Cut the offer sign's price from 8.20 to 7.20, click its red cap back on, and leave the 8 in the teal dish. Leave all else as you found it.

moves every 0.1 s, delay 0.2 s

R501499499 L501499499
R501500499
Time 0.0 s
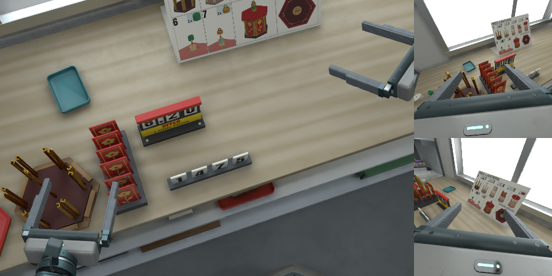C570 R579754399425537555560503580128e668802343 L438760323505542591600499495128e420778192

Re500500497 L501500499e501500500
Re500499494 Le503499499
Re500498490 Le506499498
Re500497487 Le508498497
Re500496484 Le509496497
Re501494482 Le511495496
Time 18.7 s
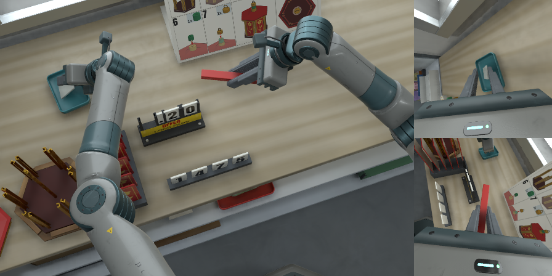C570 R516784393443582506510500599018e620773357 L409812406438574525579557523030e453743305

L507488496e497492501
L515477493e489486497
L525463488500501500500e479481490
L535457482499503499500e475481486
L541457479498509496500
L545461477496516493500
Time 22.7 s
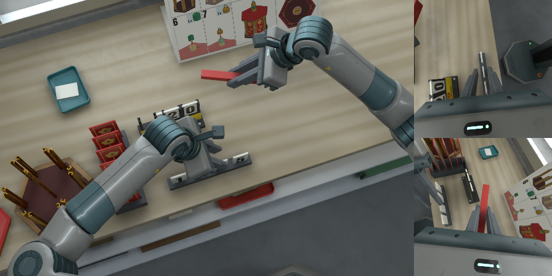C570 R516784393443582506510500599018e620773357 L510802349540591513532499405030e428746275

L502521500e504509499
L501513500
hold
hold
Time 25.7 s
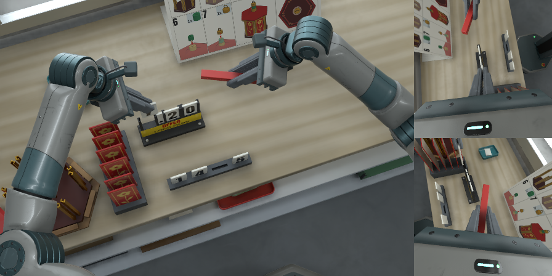C570 R516784393443582506510500599018e620773357 L467778373541590514532500405004e425728280

hold
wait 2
L501503499499500501500
L500507499
L500510499
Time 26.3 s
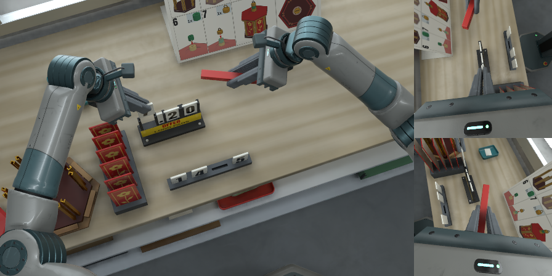C570 R516784393443582506510500599018e620773357 L466780374540590514532500405004e426729280

L500510500
L501507499
hold
hold
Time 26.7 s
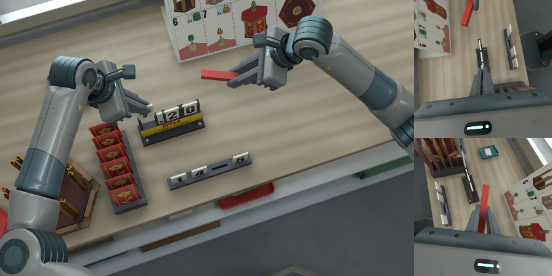C570 R516784393443582506510500599018e620773357 L466783374540591513532500405004e426731281

L501499499
hold
hold
L501509499
L501520499
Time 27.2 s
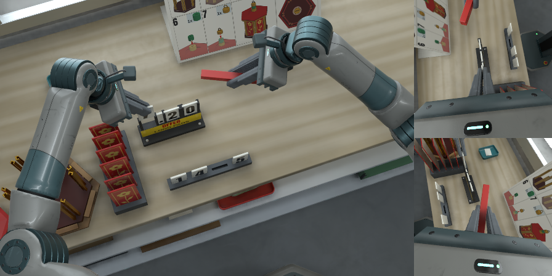C570 R516784393443582506510500599018e620773357 L466784374540591513532500405004e426731281

L501530499
L501533500
L501530499
L501524499
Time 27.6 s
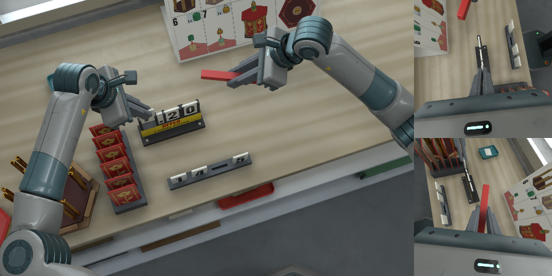C570 R516784393443582506510500599018e620773357 L466792374540591513532499405004e427735280

L501514499
hold
hold
hold
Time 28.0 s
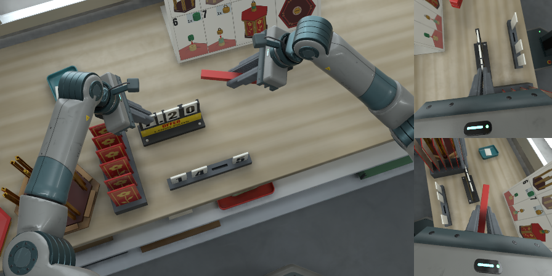C570 R516784393443582506510500599018e620773357 L466798374540591513532499405004e428738280

L501500499500500500526
hold
hold
hold
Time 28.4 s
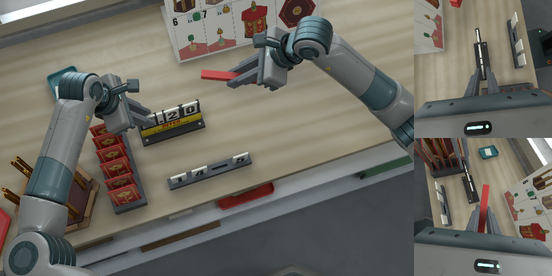C570 R516784393443582506510500599018e620773357 L466798374540591513532499405030e428738280

hold
hold
hold
R491500496500497501500 L501488500501497500500
R480501491500494501500 L500477500502494498500
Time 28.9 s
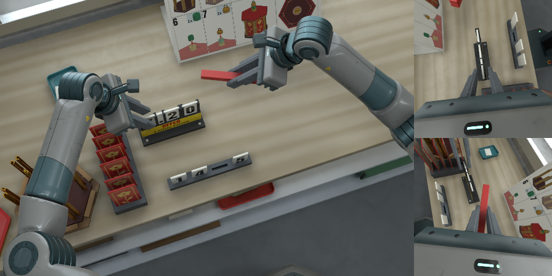C570 R516784393443582506510500599018e620773357 L466798374540591513532499405030e428738280

R465502485500489500500e469496500 L496462498503489497500
R453503480501486500500e458493500 L488455493503486495500
R443504476501483500500e450490500 L476454486504483494500
R438504474501481500500e446486499 L466459480504482493500
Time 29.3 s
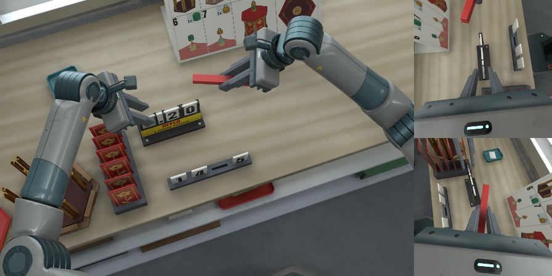C570 R507785390443582500501500600018e612772357 L465789373541589519541501409030e424735276

R437504474500481500500e444483498 L458467475504482493500
R439505474500481501500e444481496 L455474473504482493500e477491451
R448511477500483501500e451484493 L457481474503485494500
R458516482501486501500e460489491 L462486477503487495500
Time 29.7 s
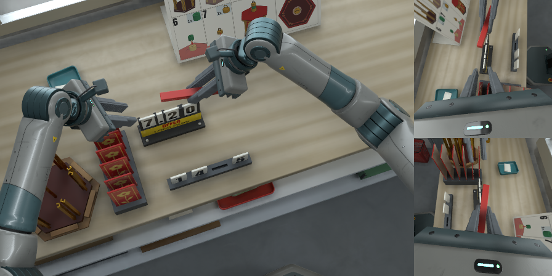C570 R487787382444582488480500598018e595767357 L452778367542585532559501419030e416731261

R474521488 L470490482502491496500
R487521494 L478493486501493497500
R497516498 L487495491
R500508499 L494497495
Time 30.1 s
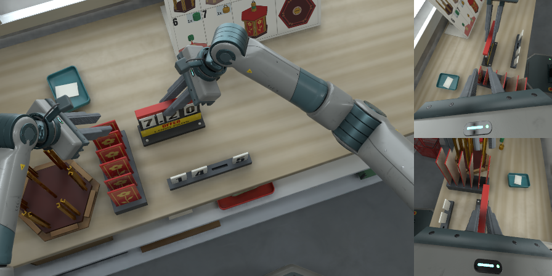C570 R476793377446582482468500595018e585765354 L441774360542582539568500427030e412730249

hold
hold
hold
hold
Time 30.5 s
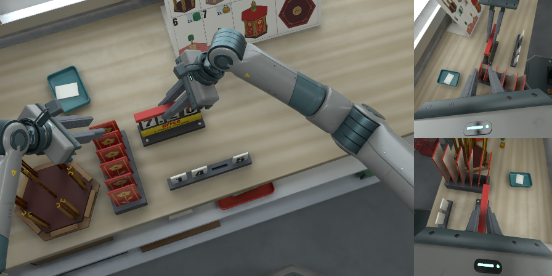C570 R475795377446582482468499595018e585766353 L439774359542582540569499428030e412729247

R502501500500499500500
R503503500
R503504500
R502505499499500499500
R502504499
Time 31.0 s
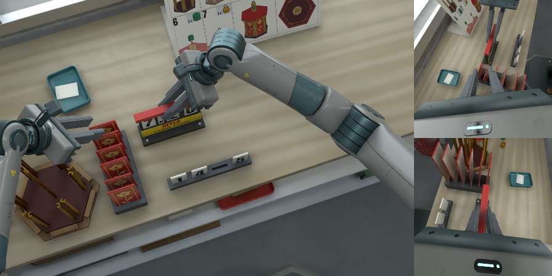C570 R475796377446582481467499594018e585766353 L439774359542582540569499428030e412729247

R501504499
hold
hold
hold
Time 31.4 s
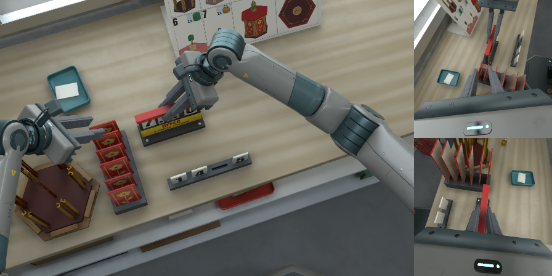C570 R475798377447582481467501594018e585766353 L439774359542582540569499428030e412729247

R502504499
R502507499
R502510499
R502512499
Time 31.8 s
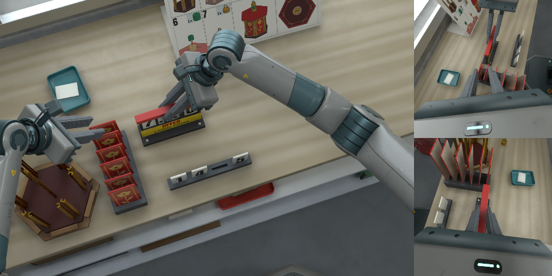C570 R475798377446582481467500594018e586766353 L439774359542582540569500428030e412729247

hold
hold
R501507499
R502503499
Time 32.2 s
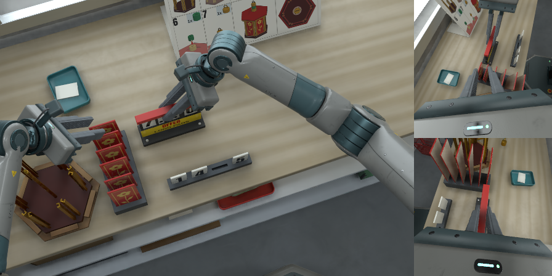C570 R476798377446582481467500594018e585766353 L439773359542582540569500428030e412729248

R502499499
R502496499
R501495499500500500500
hold
R501497499
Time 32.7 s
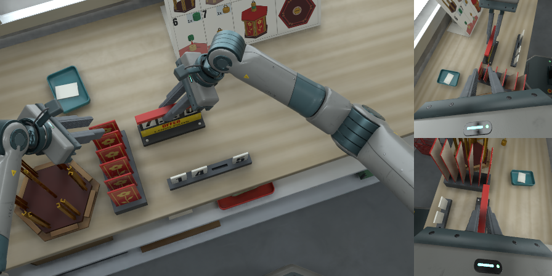C570 R476798377446582481467500594018e586766353 L439774359542582540569499428030e412729247

R501499499
hold
hold
hold
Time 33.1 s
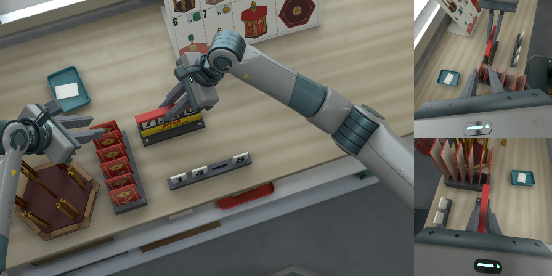C570 R476798377446582481467500594018e586766353 L439774359542582540569500428030e412729247

R502499499500500500532
hold
hold
hold
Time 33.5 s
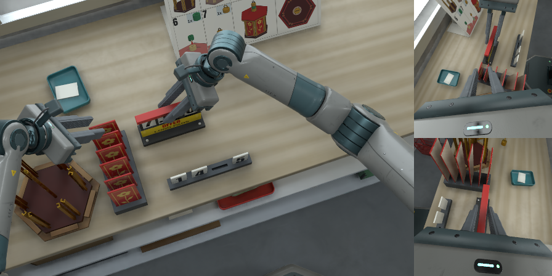C570 R476798377446582481467500594050e586766353 L439774359542582540569499428030e412729247

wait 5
R502499500
hold
hold
R508489502500502500500
R515478504500505500500
R527463505500508500500e518499508
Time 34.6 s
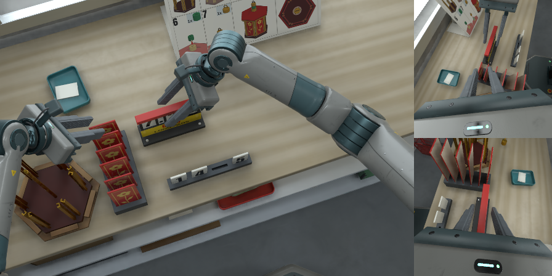C570 R476799377446582481467500594050e586766353 L439774359542582540569499428030e412729247

R536455504500511500500
R544450500500512501500
R548450497500513500500
R547454494500512500500
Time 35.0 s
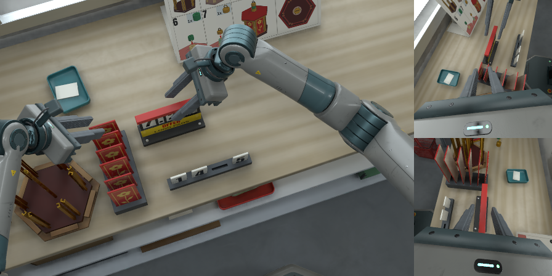C570 R484788379445582486476500597050e594766356 L439774359542582540569499428030e412729247

R542460494500510500500
R534469495499508500500
R526476496499506500500
R516485497e505499502
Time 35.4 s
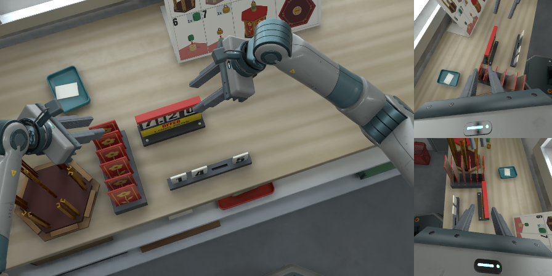C570 R498773377443582494489499599050e604766360 L439774359542582540569499428030e412729247

hold
hold
R502499499
hold
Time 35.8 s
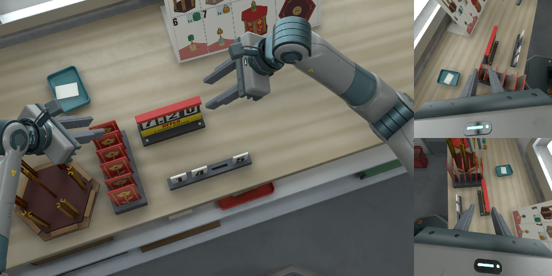C570 R503769377443582496493500600050e606766360 L439774359542582540569499428030e412729247

hold
hold
hold
hold
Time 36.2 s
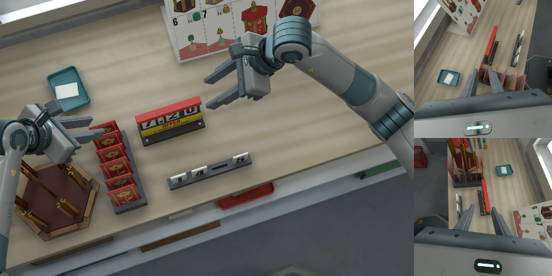C570 R503769377443582496493500600050e606766360 L439774359542582540569499428030e412729247

hold
hold
hold
hold
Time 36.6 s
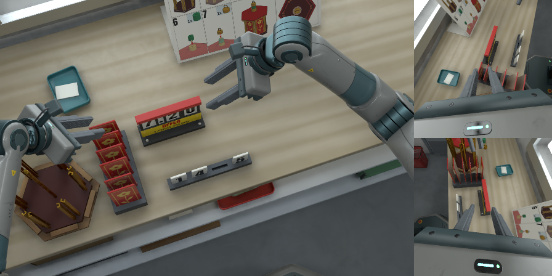C570 R503769377443582496493500600050e606766360 L439774359542582540569499428030e412729247

hold
hold
hold
hold
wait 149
done
